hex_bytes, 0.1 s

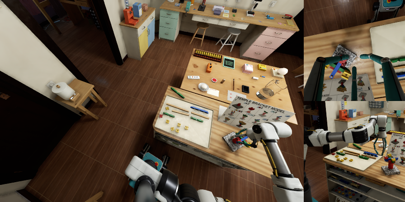R 646 832 123, 0 100 0, -45 0 89, 42, tips 0 -27 199, 24 14 200, -24 14 199. Base. Camera 1006, -1 88 48, 100 1 0

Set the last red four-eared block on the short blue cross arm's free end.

8B28ED8208047FB7A6C16800800800800800800800800800800800800
